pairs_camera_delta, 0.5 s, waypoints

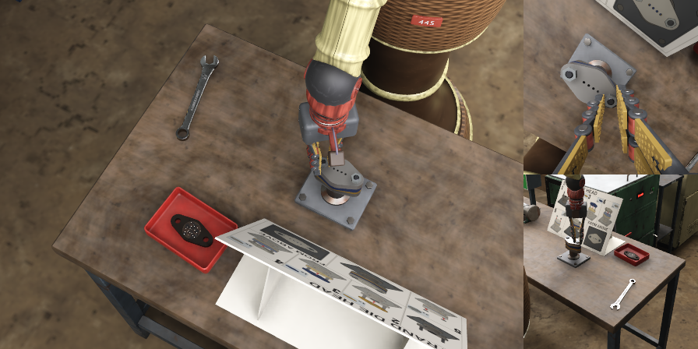R 114 -28 1359, 3 42 91, -99 16 -4, 17. Camera 1356, -2 -42 -91

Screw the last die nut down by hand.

position x=+0 y=-1 z=+1 rotation rx=+0.2 ry=+0.1 rz=+0.2 grip=+19
